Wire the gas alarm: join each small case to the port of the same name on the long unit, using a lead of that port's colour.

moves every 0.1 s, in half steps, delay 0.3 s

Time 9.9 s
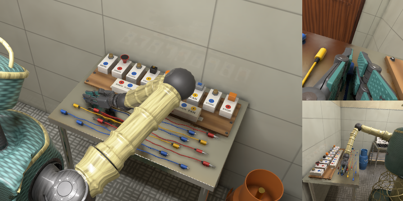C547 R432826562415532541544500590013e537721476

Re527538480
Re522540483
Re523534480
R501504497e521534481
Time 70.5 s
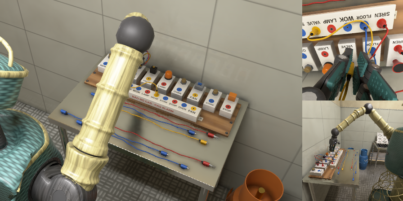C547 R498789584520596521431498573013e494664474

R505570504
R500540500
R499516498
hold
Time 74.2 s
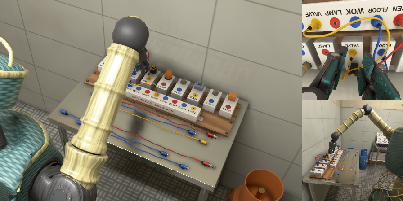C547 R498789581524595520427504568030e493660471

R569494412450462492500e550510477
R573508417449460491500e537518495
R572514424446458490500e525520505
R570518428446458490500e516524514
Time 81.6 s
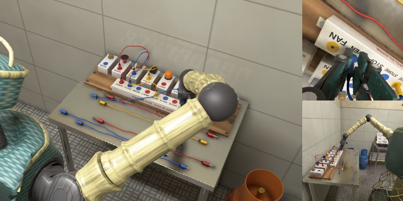C547 R551809542503595532400500510012e556684425

R500510500
hold
hold
R499514498
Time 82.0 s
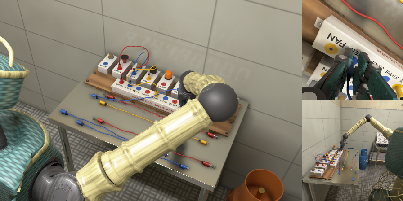C547 R551811542502595533400499510012e557685426

R499526498
R501530497
R501528497
R501524497
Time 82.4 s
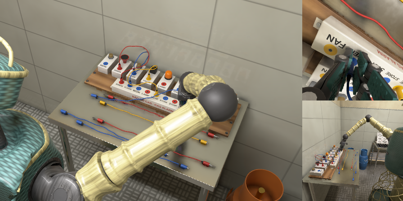C547 R551813542502594533400499510012e557685426

R501522497
R501510497
R500498500e504506499
R500496500
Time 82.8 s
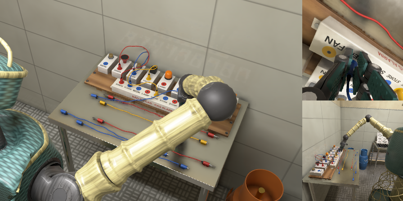C547 R551814542503594535400499510012e556685427

hold
hold
R497496499500500500510
hold
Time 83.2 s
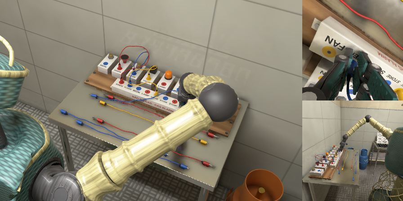C547 R551813542502595532400499509012e557686427

R500498500
R500500500
R497498499
R497484495
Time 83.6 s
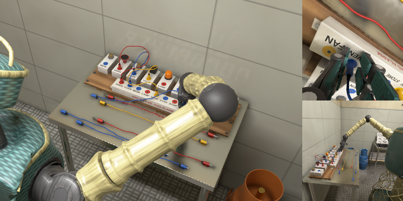C547 R551813542502595532400499510023e557686426

R498462489499500498507
R497428478e498468453
R495400470500500500500e500462431
R489382464497506507500e499460422
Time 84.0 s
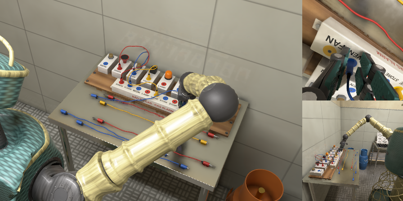C547 R551810541502595532400499510028e557684424

R478376466492512513500e494462432
R445388481487516520500e486464464
R411410498483522525500e477466501
R387442516479528530500e472474537
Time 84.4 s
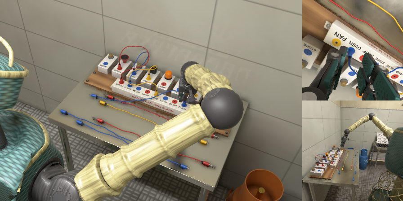C547 R549786534500595530401495514030e556675409

R376470530479530533500e473486561
R375490538476532537500e475500576
R377500542476534540500e479512578
R377508542475536542500e485522576
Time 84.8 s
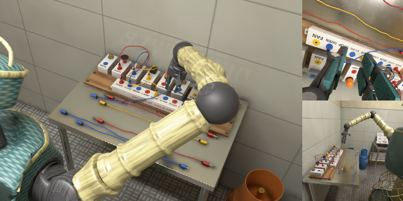C547 R527772536485597519408479534030e551669414

R378508544475538542500e489530574
R381508544473538544500e493536569
R384510545473540544500e496542567
R386510545473540544500e499546560
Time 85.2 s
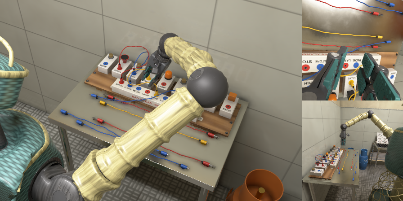C547 R501773544461592508429464561030e546672430

R385510544475540545500
R385512544475540545500
R385514546474540545500
R386524545475540542500e506570553
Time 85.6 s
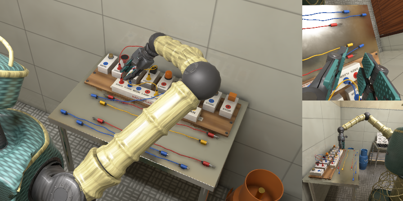C547 R477775553437577506463463585030e545681444

R390538543475538542500
R407564537477536541500
R427594531477536539500
R450616523480534535500
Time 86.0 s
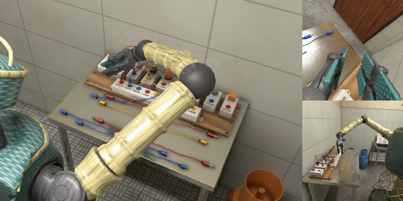C547 R453779563419557514498474597030e545694455

R471628514482530531500
R488626508486524526500e530656506
R497616502490518518500
R500586500495510510500
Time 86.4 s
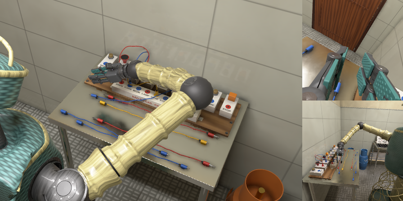C547 R441802568412539526525493596030e549721463

R500554500
R498524501
R497508499
hold
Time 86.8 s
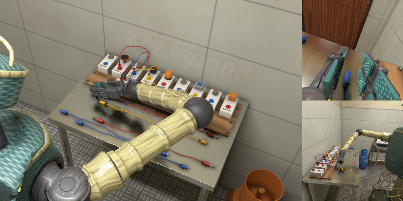C547 R441820568411532531533500594030e552741463

hold
R500500500500500500489
R498504501
R498508501500502500500
R498510501
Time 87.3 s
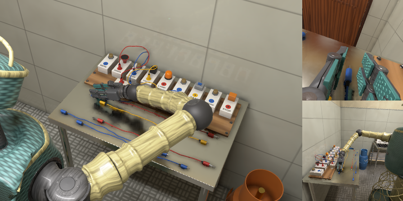C547 R441821568411532532533500594030e552742464

R499510503500502500500
R499510503
R498512501
R500512500
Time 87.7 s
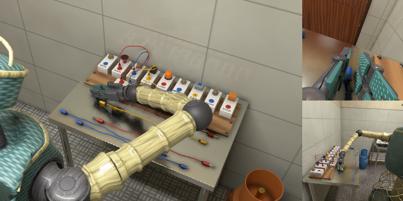C547 R441823568411532533534500594019e552744464

R500512500
R500510500
R500512500
R500512500
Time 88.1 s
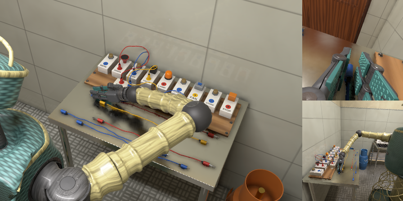C547 R441825569411532533535500594019e552746464

R500500500
hold
hold
hold
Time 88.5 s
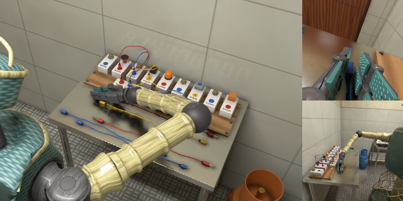C547 R441826569411532533535500594019e552746464

hold
hold
R497500499500500500481
hold
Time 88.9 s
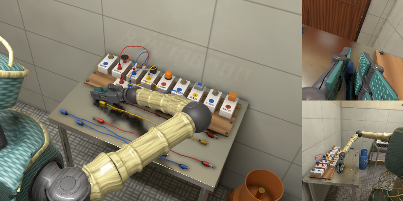C547 R441826569411532533535500594019e552746464

hold
hold
R502494499
R506478498
R509452496499498496500
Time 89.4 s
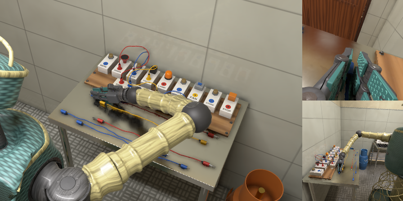C547 R441826568411532533535500594013e552746464

R517420494502494489500
R526400488504490481500e499382484
R537400483505486475500
R545406478505482471500
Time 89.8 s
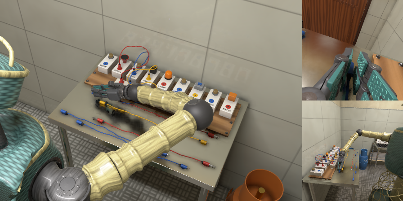C547 R443817568412535532533498594013e552736463

R556416476506480465500
R564424473507478460500
R575432468508476454500
R588440462509472449500e449364462
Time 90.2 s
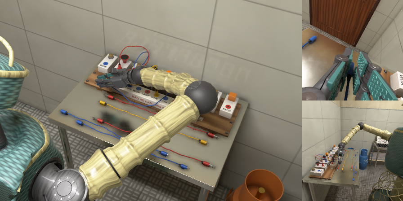C547 R453797563418551524521488597013e549706457

R596448461509470444500e445376459
R602456467510470441500
R608464475510468441500
R612472489510468441500
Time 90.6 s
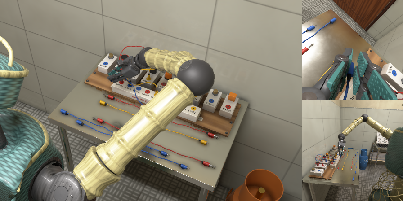C547 R471784556437576515496477597013e540679448

R615480504510468441500
R616488517511470440500e433446510
R619494530512472442500
R620498539510472446500
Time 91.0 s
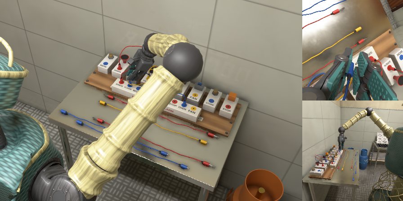C547 R494778553469594511464477591013e527661444

R620506546509474449500
R621520550510476453500e458504546
R612542547507480460500e474524552
R594576539505486471500e489542560
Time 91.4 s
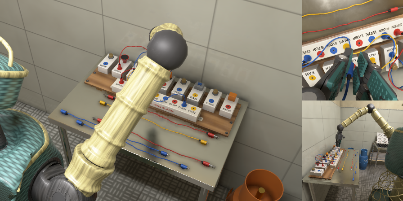C547 R520778561504599517440489579013e516655449

R570602531504492481500e496554564
R541612519
R517598508
R506570501
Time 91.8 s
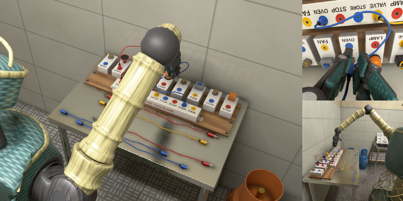C547 R540792569522595522430500572013e514664461

R498538501
R497516499
hold
hold
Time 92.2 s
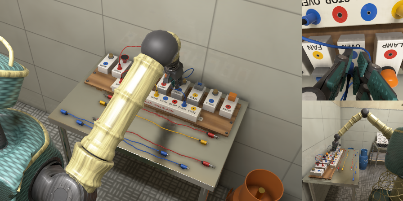C547 R542808570523595523430500571013e514672469

R502506499501500502500
R503512498
R503516498
R502516499
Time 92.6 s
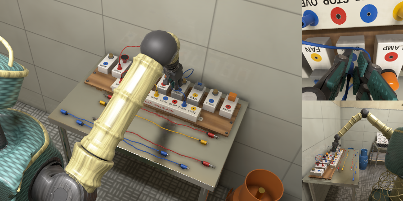C547 R542809570523595523430500571013e514672469

R498510501502500499500
hold
hold
hold
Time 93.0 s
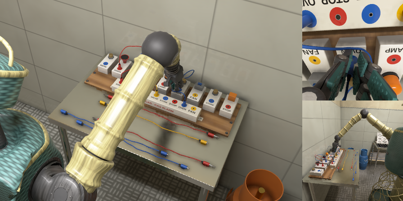C547 R543811570523594524430499571013e514673470

R501514497
R501528497
R502532496498500501500
R502528496
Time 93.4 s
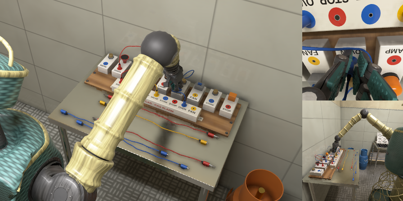C547 R543812570523594524430499571013e514674471

R502526496
R502522496
R501512497
R500500500e510504493
